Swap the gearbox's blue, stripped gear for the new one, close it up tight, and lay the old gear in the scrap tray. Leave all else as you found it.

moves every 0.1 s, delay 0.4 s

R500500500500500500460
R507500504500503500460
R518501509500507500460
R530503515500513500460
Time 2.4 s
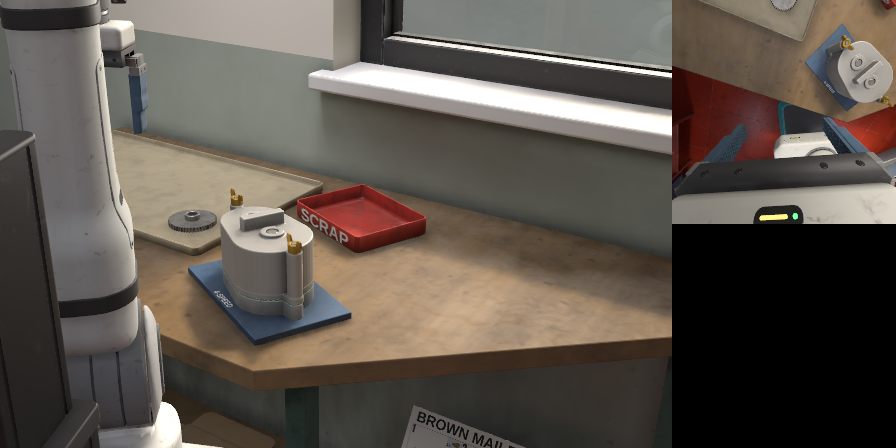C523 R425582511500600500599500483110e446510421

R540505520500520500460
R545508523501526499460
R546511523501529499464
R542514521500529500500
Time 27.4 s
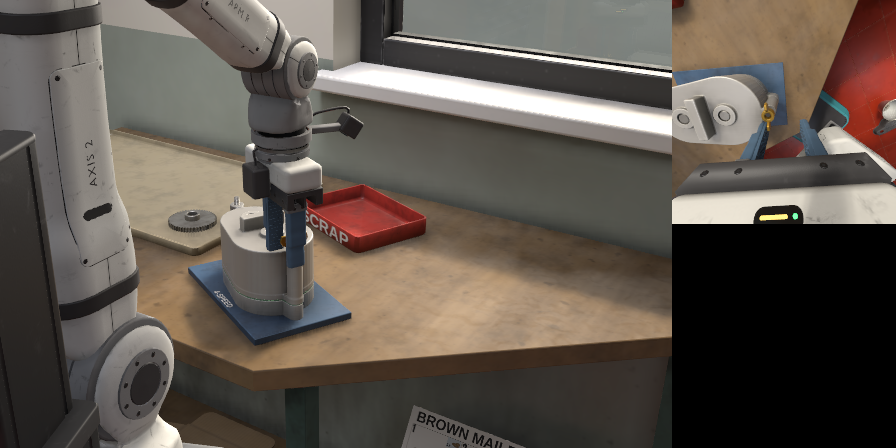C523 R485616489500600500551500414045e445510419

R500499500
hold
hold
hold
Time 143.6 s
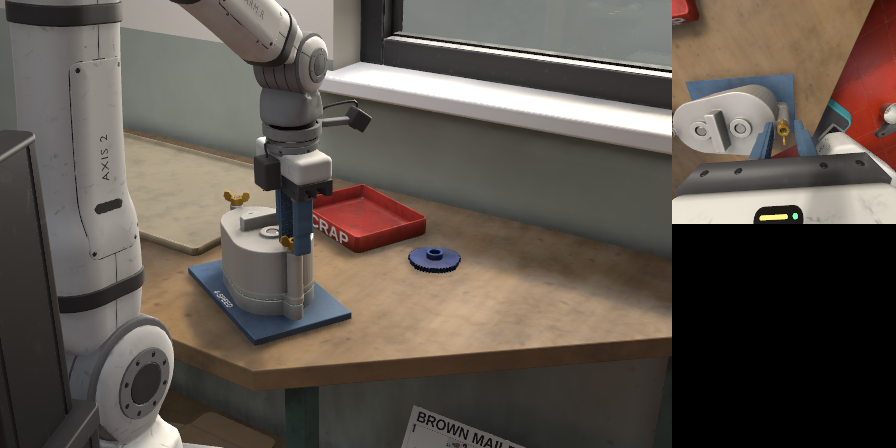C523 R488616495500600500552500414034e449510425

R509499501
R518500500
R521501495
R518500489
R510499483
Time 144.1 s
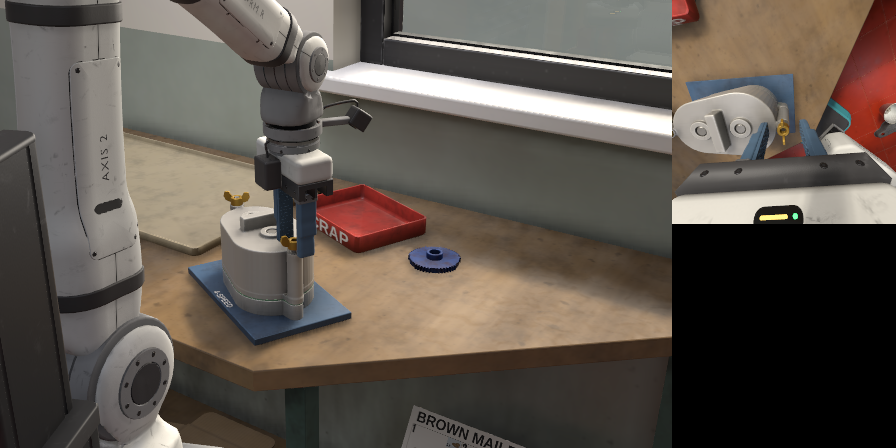C523 R488616495500600500552500414044e449510425

R503500480
R494500481
R487500486
R482500490
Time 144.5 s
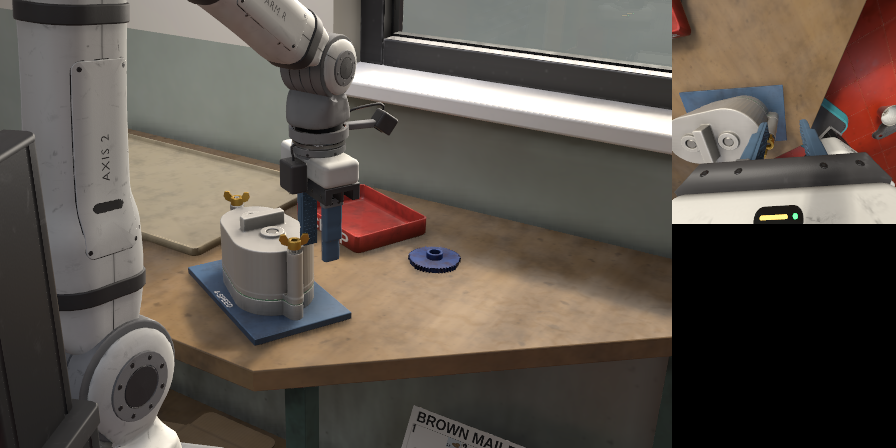C523 R496616492500600500551501414044e450510426

R480500493
R481500503
R485500513
R492500519
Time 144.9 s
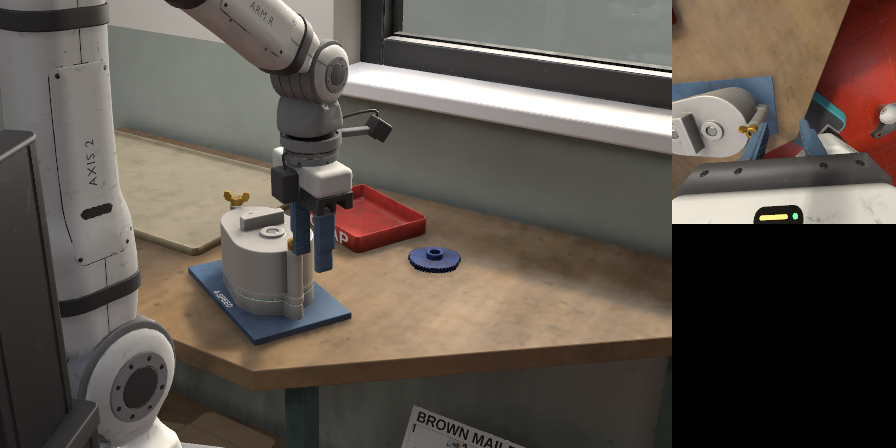C523 R492616486500600501551500414044e446510420

R500500520
R509500518
R515500513
R519500508
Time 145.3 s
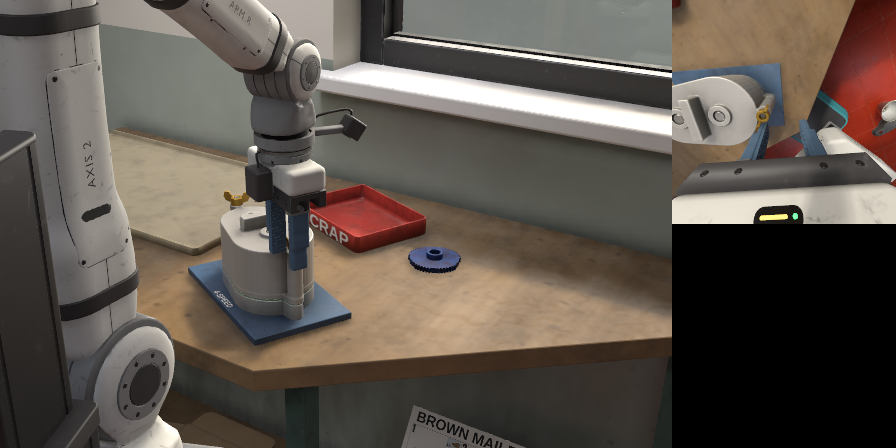C523 R485616488500600500551500414043e445510418

R521500503
R518500493
R513500485
R504500480
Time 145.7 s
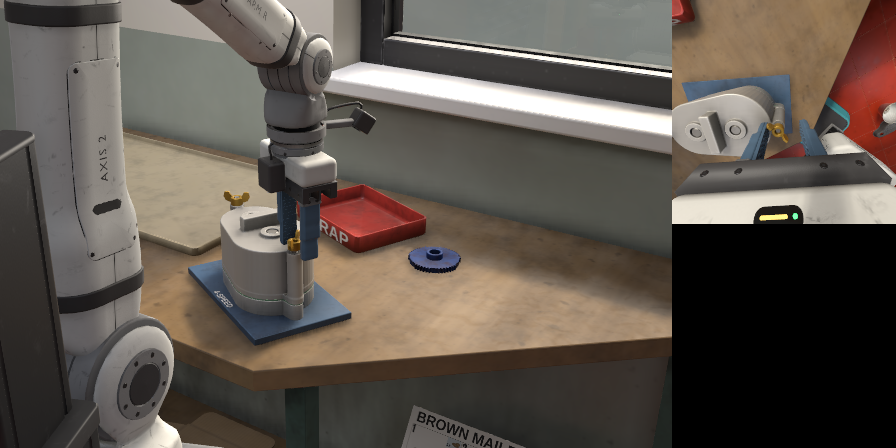C523 R490616494500600500552500414044e449510425

R495500480
R488500483
R484500488
R481500495
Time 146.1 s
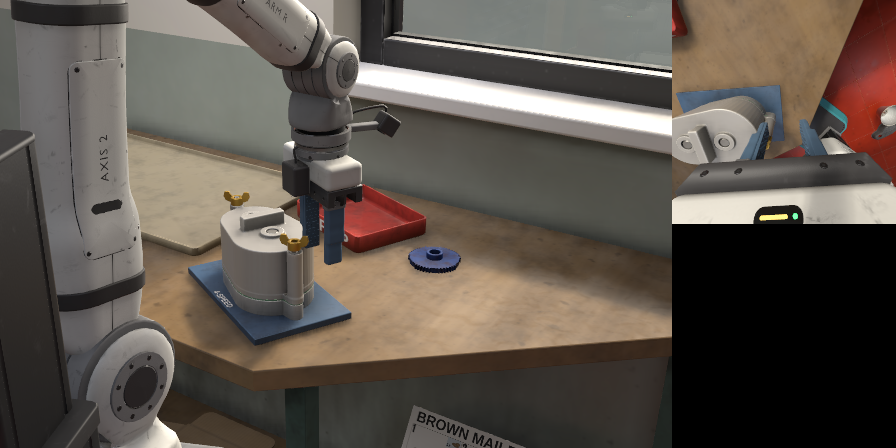C523 R496616491500600500551501414044e450510426

R480499502
R483500511
R488500517
R499500519
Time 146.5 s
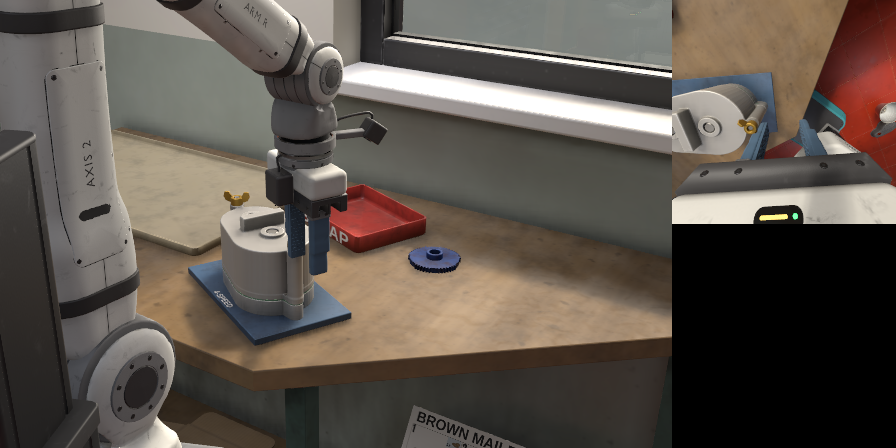C523 R491616485500600500551500414044e445510419

R509500518
R515500515
R518500511
R519500503
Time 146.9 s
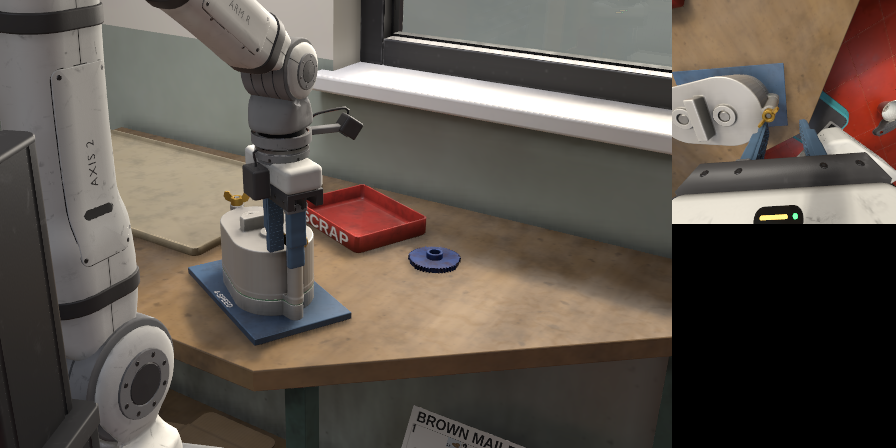C523 R485616490500600500551500414044e445510419

R518500494
R514500486
R508500481
R498500480
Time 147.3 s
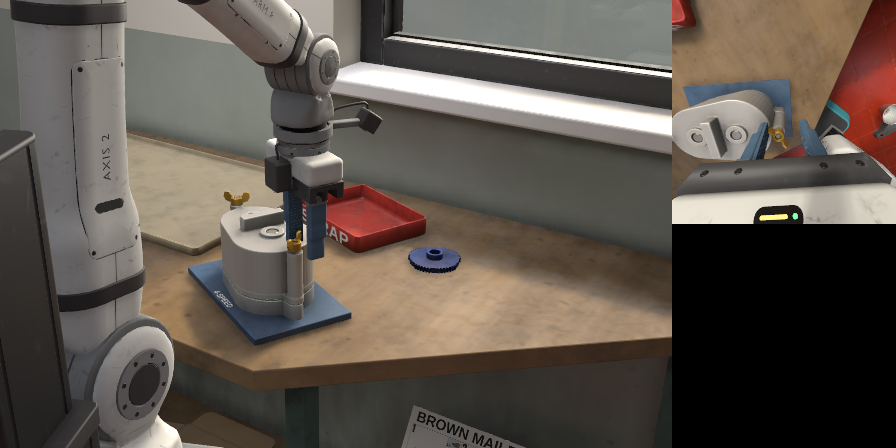C523 R492616495500600500552500414044e449510426

R489500484
R483500488
R481500491
R481500499
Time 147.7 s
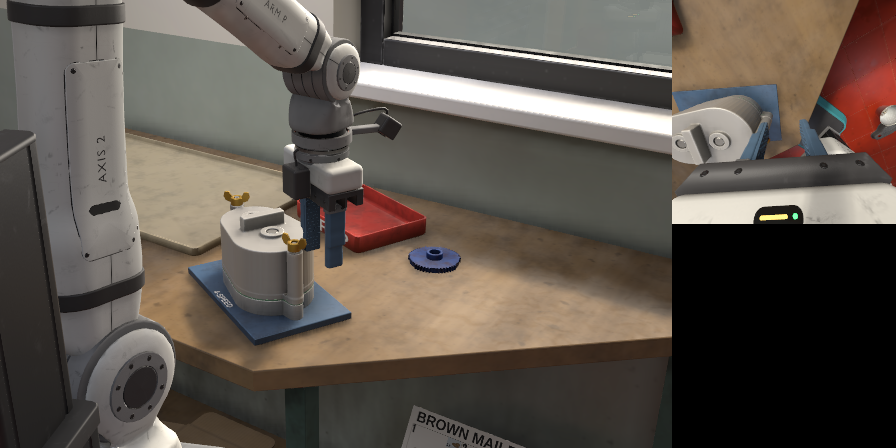C523 R496616489500600500552500414044e449510425

R483500510
R489500517
R495500520
R505500519
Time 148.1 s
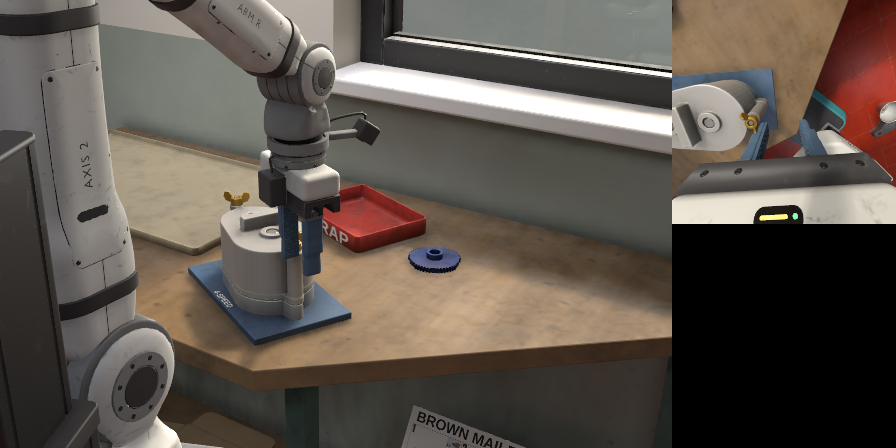C523 R489616484500600500551500414044e445510418

R513500515
R518500510
R520500506
R519500497
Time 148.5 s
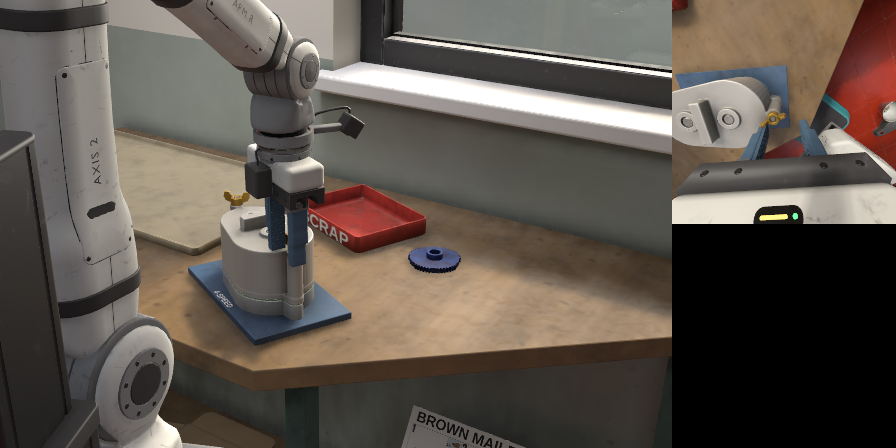C523 R486616492500600500552500414043e446510421

R516500487
R508500481
R500500479
R491500482
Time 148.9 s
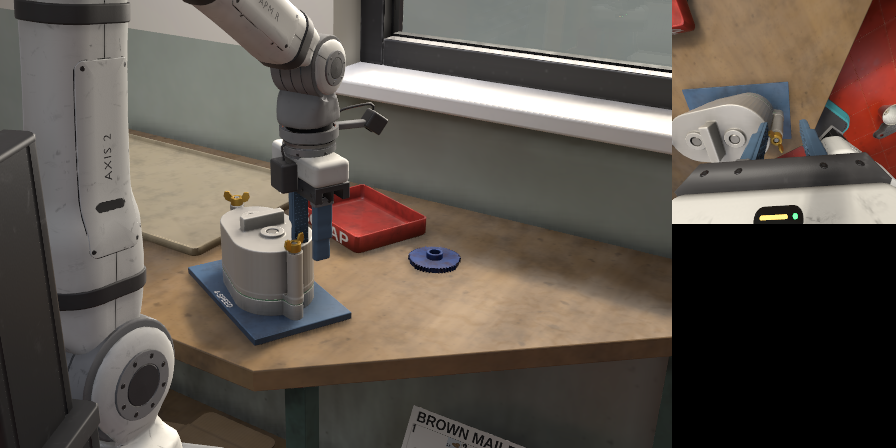C523 R493616495500600500552500414044e450510427

R485500487
R481500492
R479500496
R482500506
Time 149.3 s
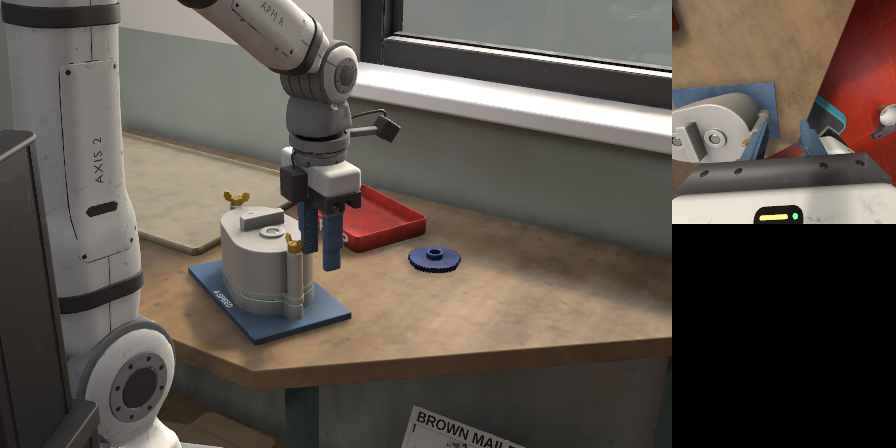C523 R495616487500600501551501414044e448510423

R486500515
R496500520
R505500520
R512500517
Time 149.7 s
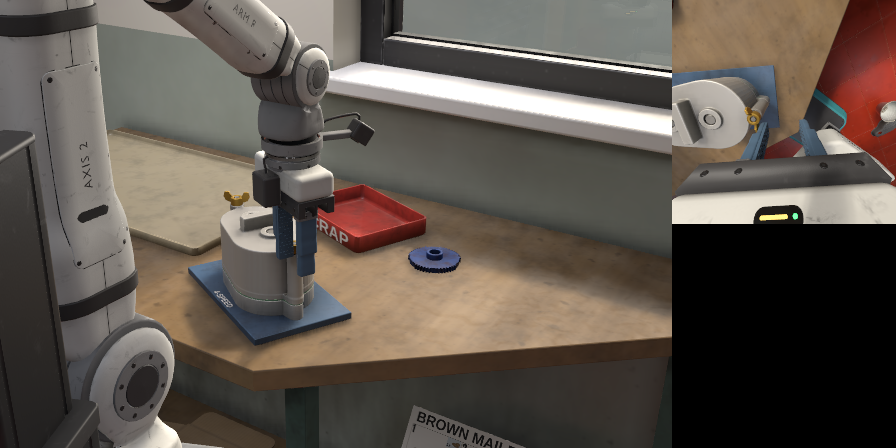C523 R487617485500600500551500414043e444510418

R516500512
R519500506
R519500500
R512500498
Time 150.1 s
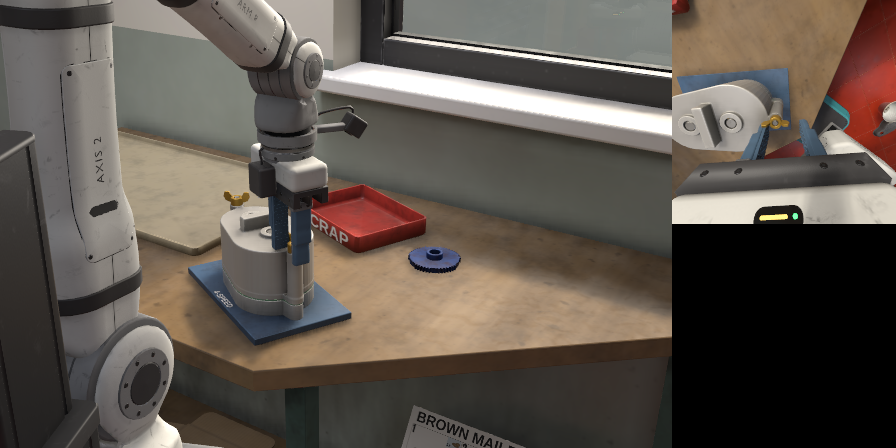C523 R487617493500600500552500414043e447510422

hold
R497499503
R491499506
R484500503
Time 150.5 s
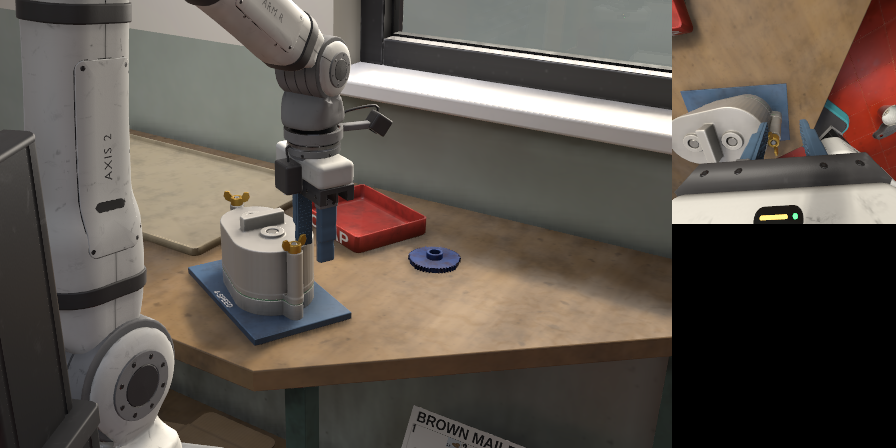C523 R494617494500600500552500414044e450510427

R480500499
R486500498
R495500499
hold
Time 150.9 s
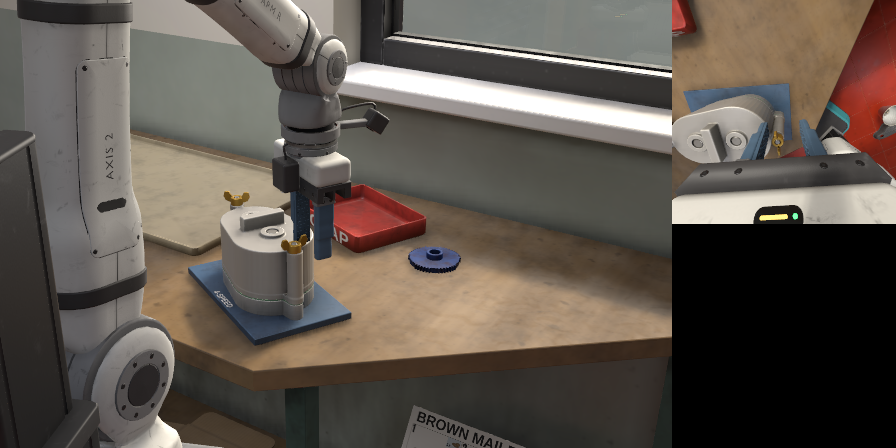C523 R492617496500600500552500414044e451510427

hold
R500500500500500500460
R500500500500500500460
R500500500500500500460
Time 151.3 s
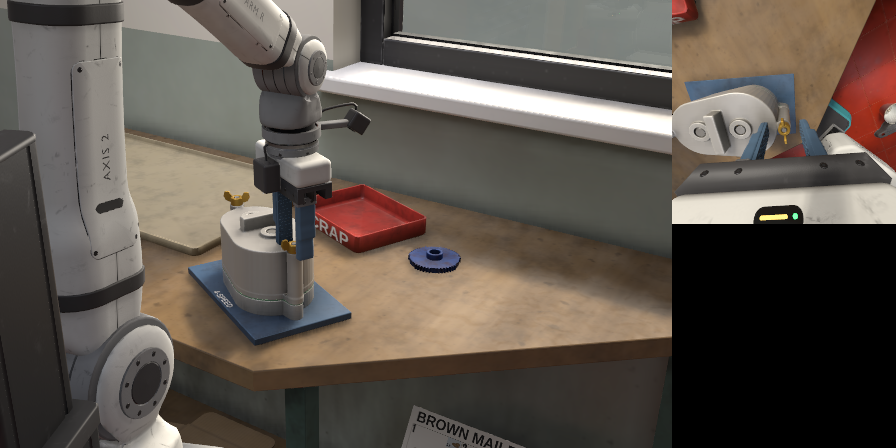C523 R487617496500600500552500414044e449510425

R500500500500500500460
hold
hold
hold
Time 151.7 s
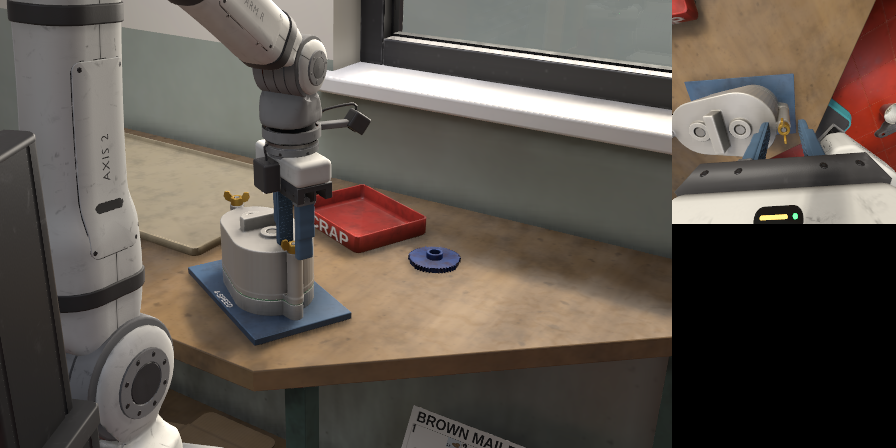C523 R487617496500600500552500414036e449510425

hold
R500499500500502500500
R500499500500514500500
R500499500500527500500
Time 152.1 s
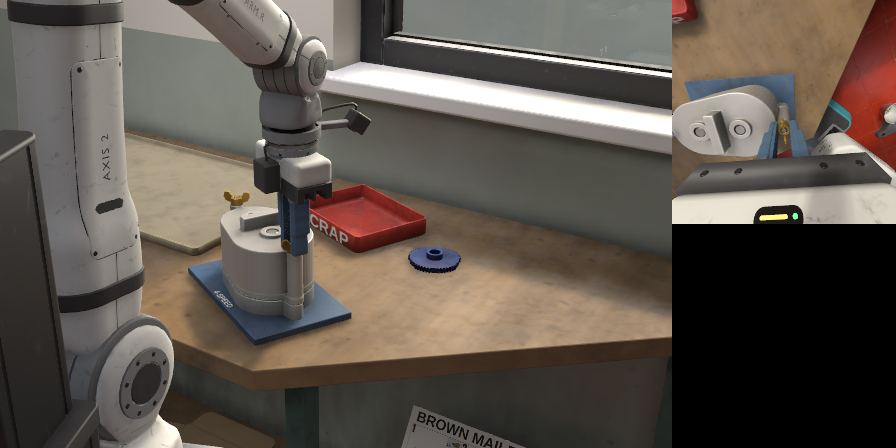C523 R487617496500600500552500414016e449510425

R500499500500532500500
R500499500500533500500
R500499500500534500500
R500500500500534500500
R500500500501534500500
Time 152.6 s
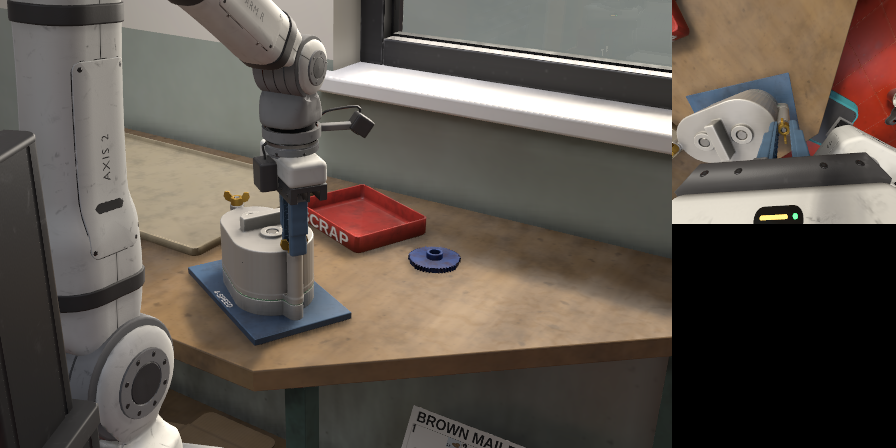C523 R487617496500600500533500406016e449510425

R500500500501532500500
R500500500500524500500
R500500500500516500500
R500500500500513500500
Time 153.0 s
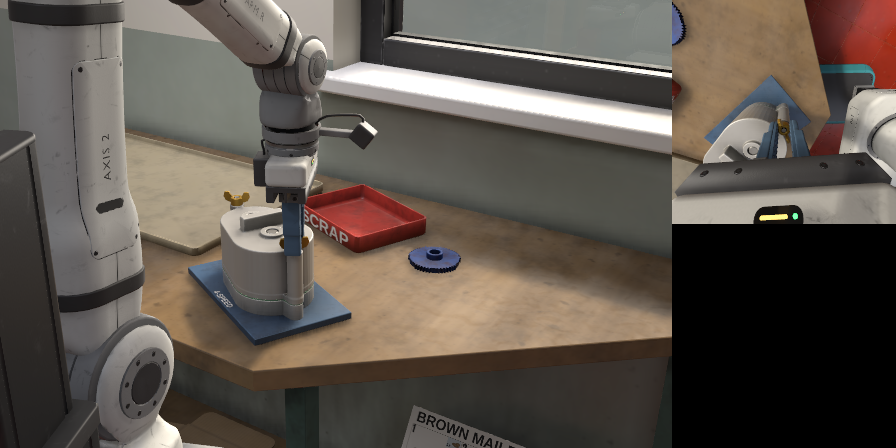C523 R487617496500600500484500401016e449510426

R500500500500513500500
R500500500501513500500
R500500500501512500500
R500500500500513500500
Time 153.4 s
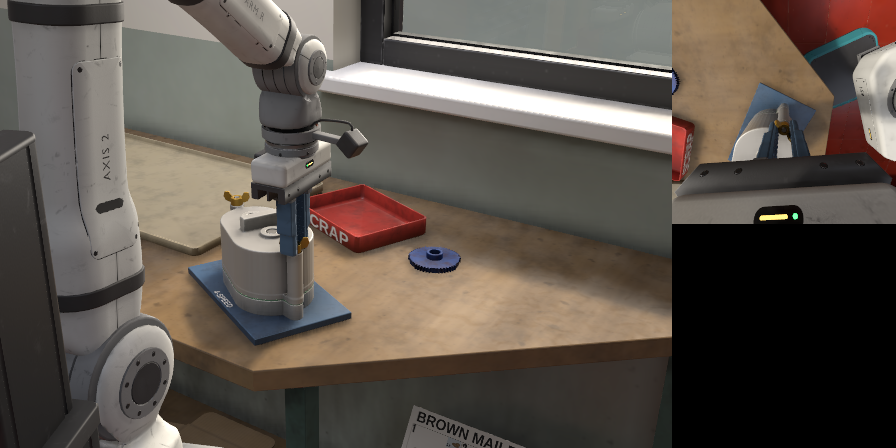C523 R487617496500600500451500413016e449510425

R500500500500513500500
R500500500500513500500
R500500500500498500500
hold
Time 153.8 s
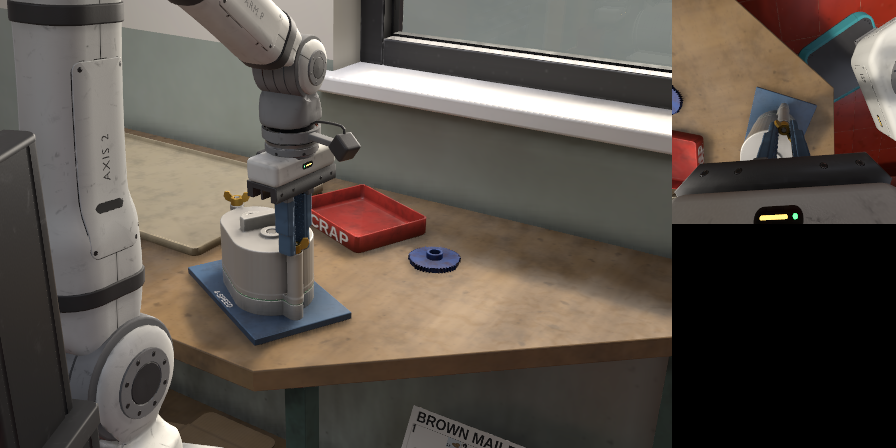C523 R487617496500600500438500422016e449510425

hold
hold
hold
R500499500500499500540
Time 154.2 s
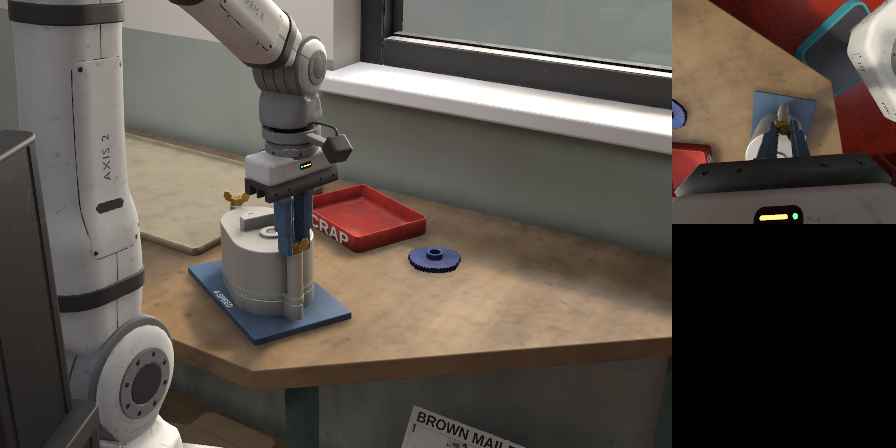C523 R487617496500600500431500428016e449510426

R500499500500499500540
R500498500500499500540
R500498500500500500540
R500497500500500500540
R500494500500500500540
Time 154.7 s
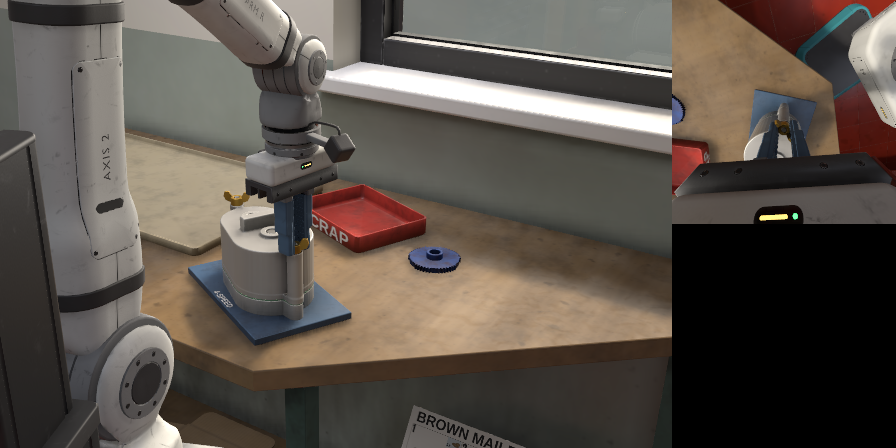C523 R487617496500600500432500427020e449510426

R501485501500500500539
R504478504
R514480514
R525486526
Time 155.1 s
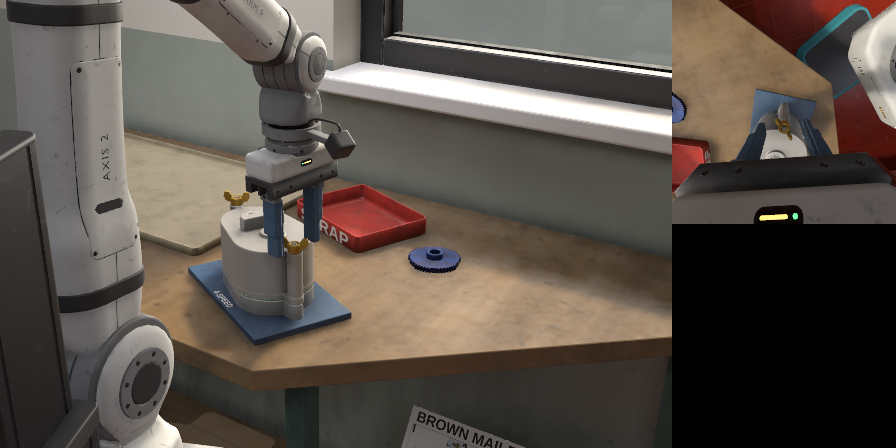C523 R487615496500600500432500426056e449510425

R533494534
R535499537
R535506536
R534511536
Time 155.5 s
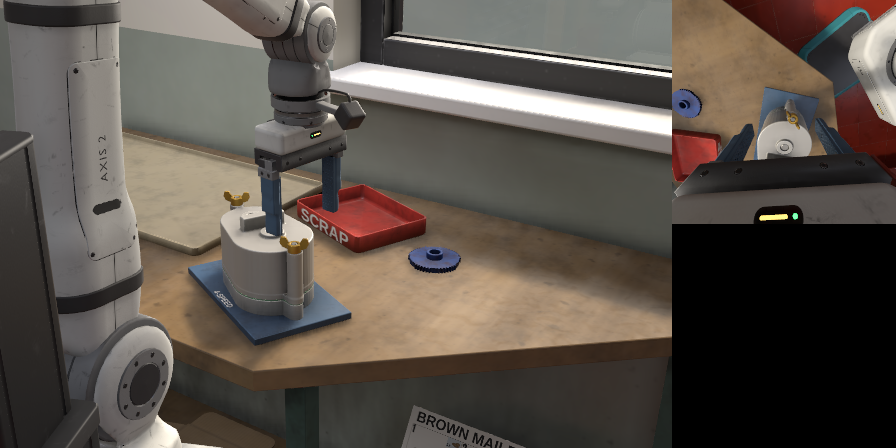C523 R492607500500600500432500426091e449510425

R533517535501500500500
R532522534
R532525533
R531525532
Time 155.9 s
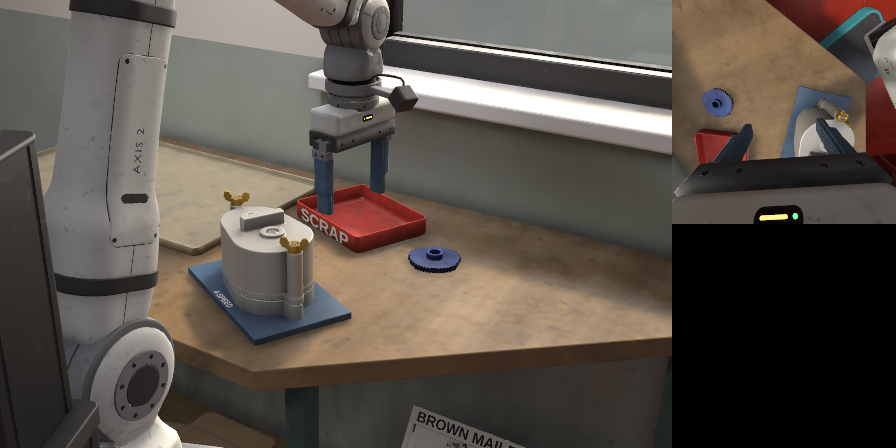C523 R507608515500600499432499426091e459513441

R529524530
R526523528
R523521524
R519520519
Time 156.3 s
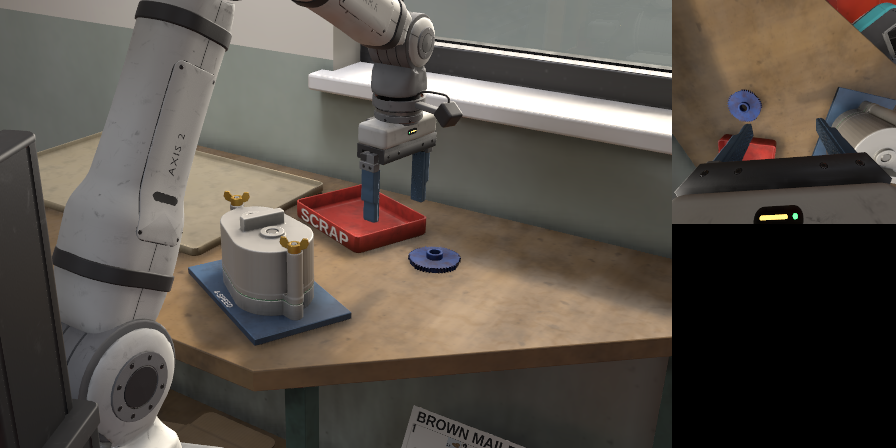C523 R522618529499600500432499426091e472520457

R513519513
R508517509
R503513504
R501510501
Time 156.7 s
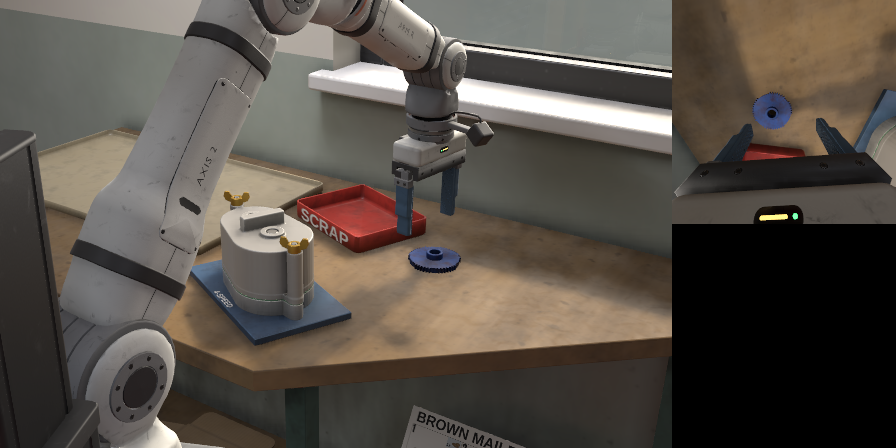C523 R534627540499600500432499426091e482530470

hold
R500502500
hold
hold
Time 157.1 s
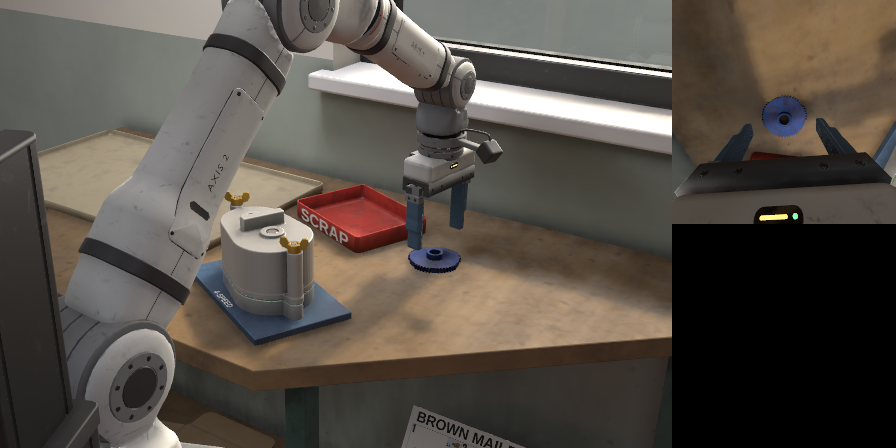C523 R537634543500600500432500426091e486536474

R500507500500500500495
R500514500
R500517500
R499514500
R499510500
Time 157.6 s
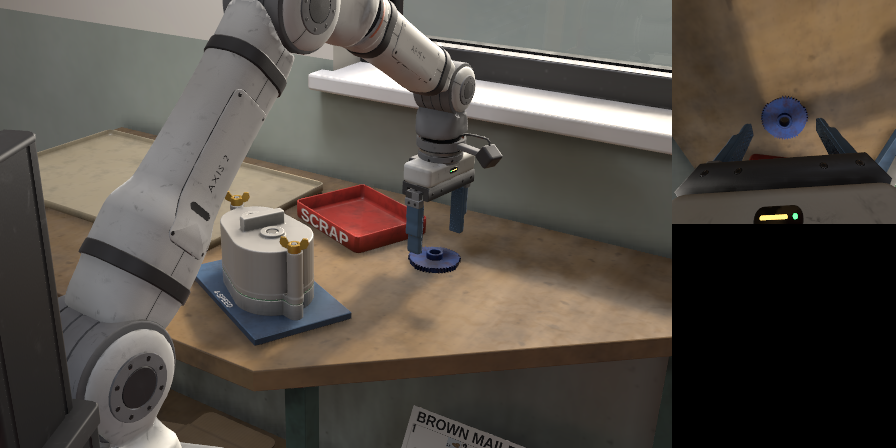C523 R537636543500600500432500426091e487536475

R500507500
R500504500
hold
hold
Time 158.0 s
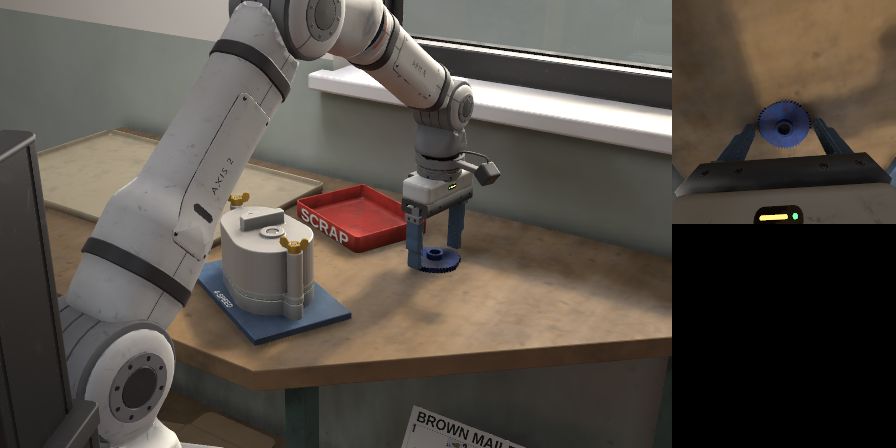C523 R537642543500600500432500426086e488538477

R500500500500500500460
R500500500500500500460
R500499500500500500460
R500499500500500500460
R500500500500500500490
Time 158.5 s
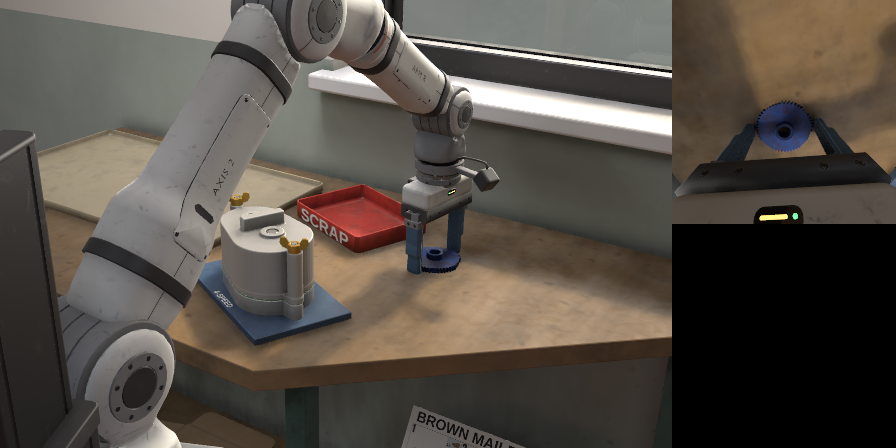C523 R537644543500600500432500426086e488539477

R500500500500500500490
R500500500500500500490
hold
hold
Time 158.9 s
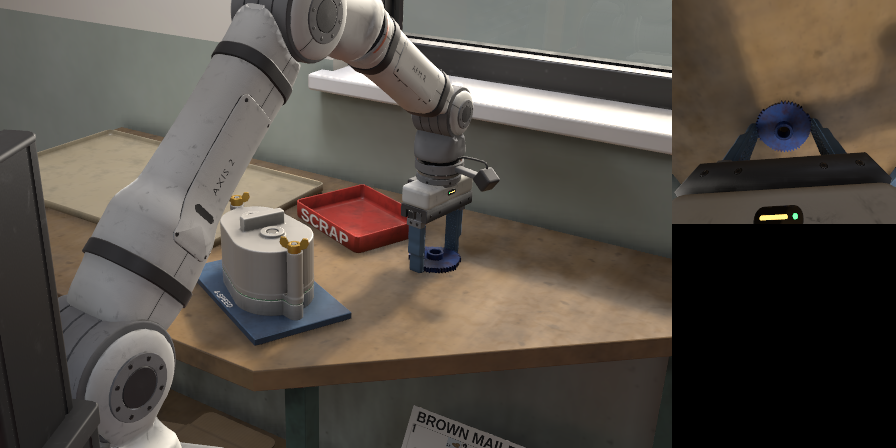C523 R537644543500600500432500426074e488539477

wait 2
R500488500
R498476502500499500500
R489471511500497500500
R480475522500495500500
R472484532500494500500
R467492536500493500500
R467497536500493500500
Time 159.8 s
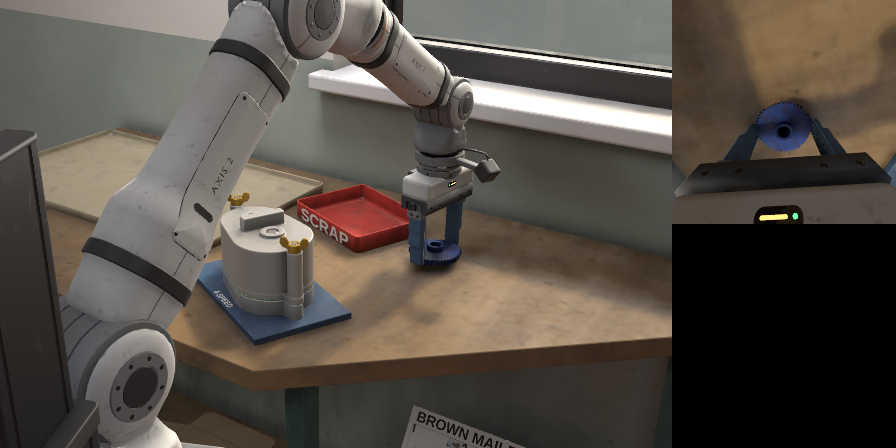C523 R536639543500600500433500426074e487538476

R469497534500493500500
R473497529501494500500
R476498526501496500500
R481500521500497500500
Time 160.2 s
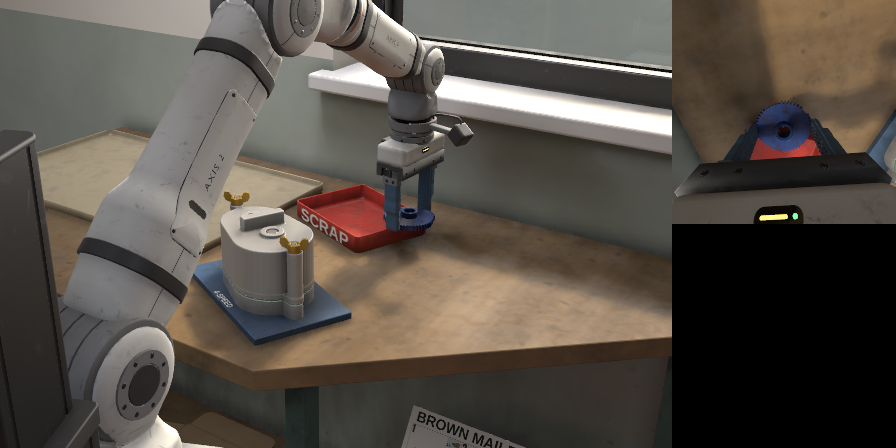C523 R526632556500600500440500420074e482539481

R485502517500498500500
R490504511
R494504505
R497503502
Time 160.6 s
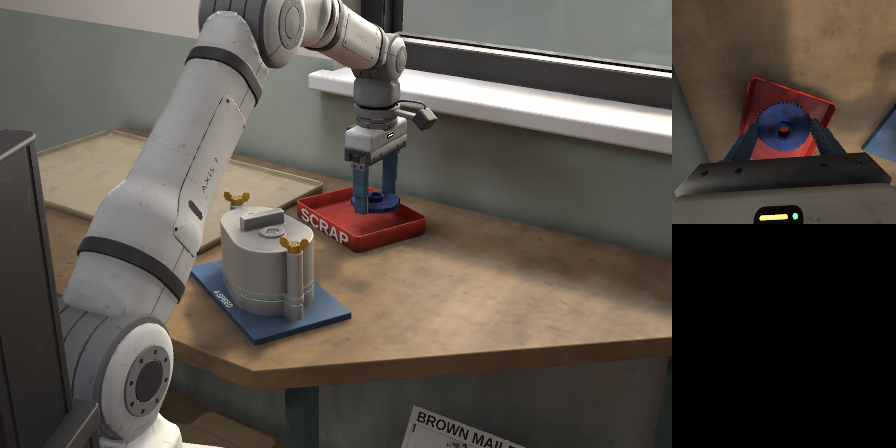C523 R514631570500600500447500415074e477544489

hold
hold
hold
hold
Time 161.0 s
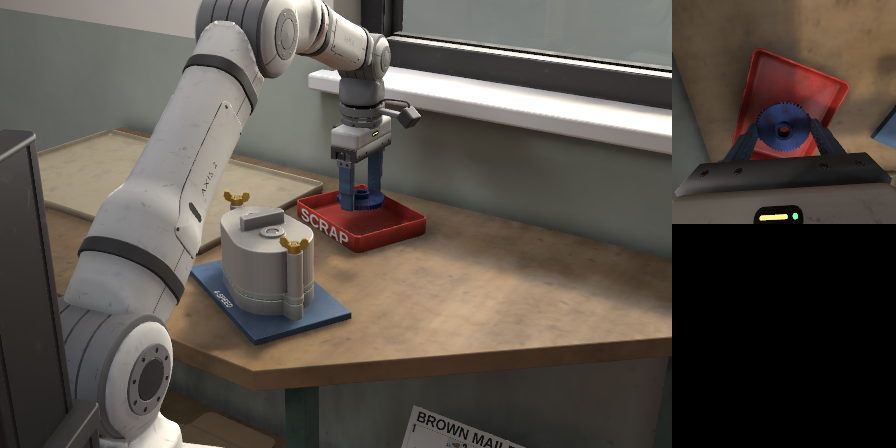C523 R510633576500600500448500414074e476547493

R500505500
R500512500
R500514500
R500512499
R500509499
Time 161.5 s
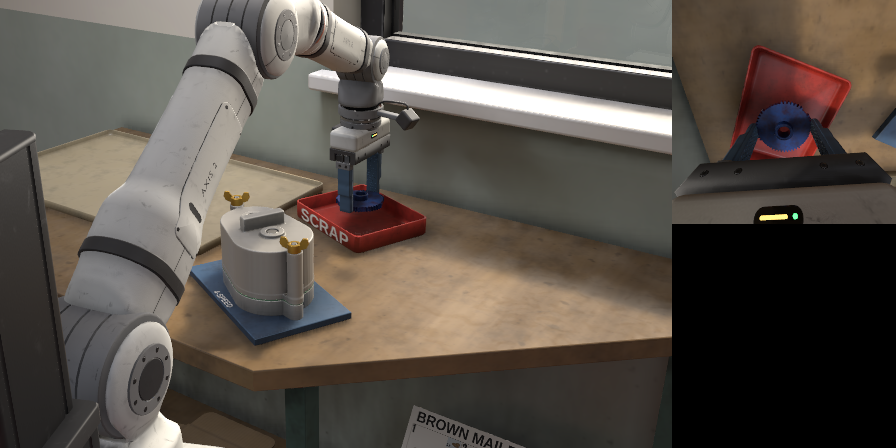C523 R509634576500600500448500414074e476548493

R500508500
R500506500
R500504500
hold
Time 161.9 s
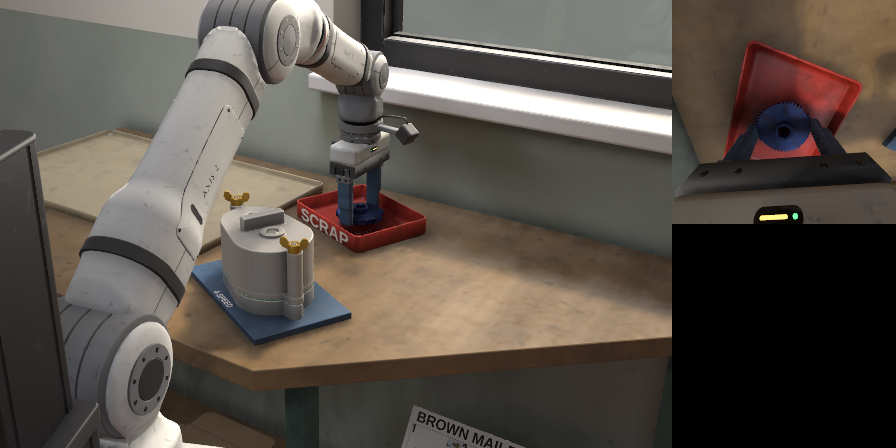C523 R509640576500600500448500414074e476549494

hold
R500500499
R500502499
R500499500
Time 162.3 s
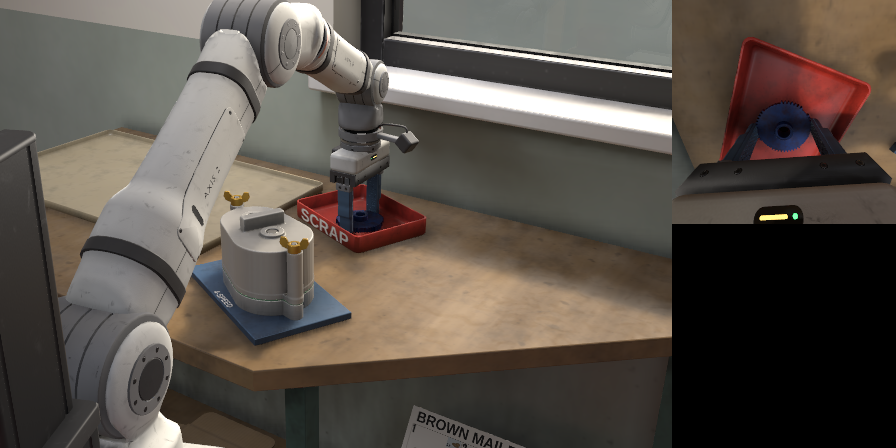C523 R509643576500600500448500414074e477551495

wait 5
R500498500500500500512
hold
hold
R500497499
R500497499
R500494499
R500486500
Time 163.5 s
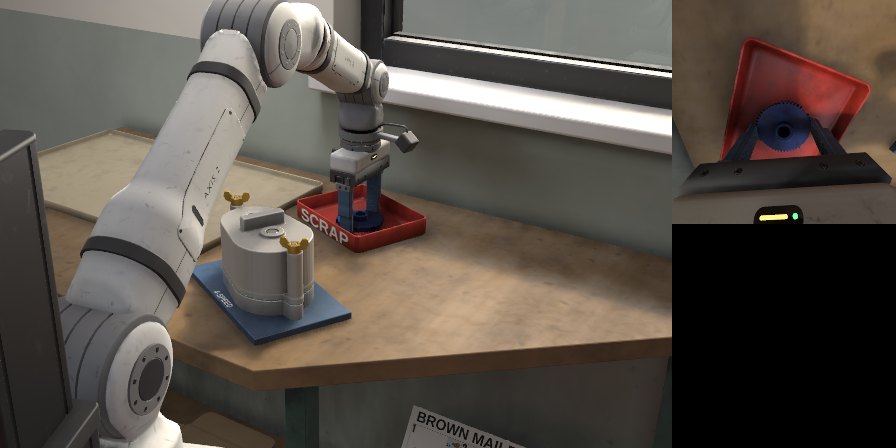C523 R509643576500600500448500414077e477551495

R500476500
R500466499
R500458499
R500452500
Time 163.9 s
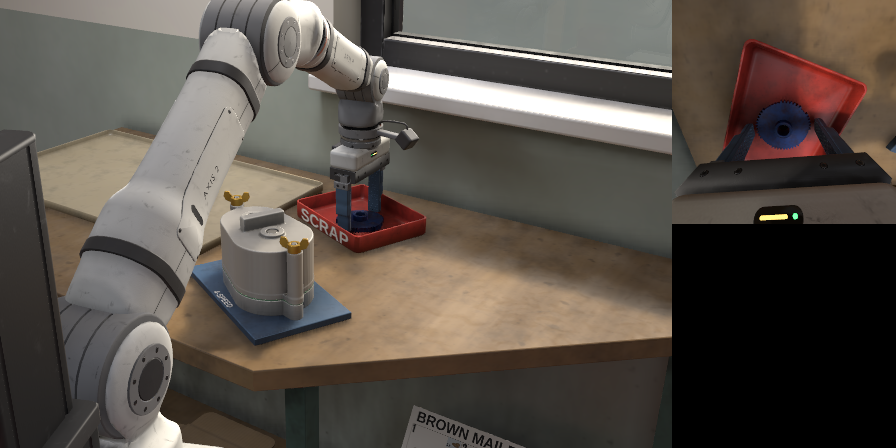C523 R509641576500600500448500414086e476550495

R499451499
R498453494
R496458488
R492471478
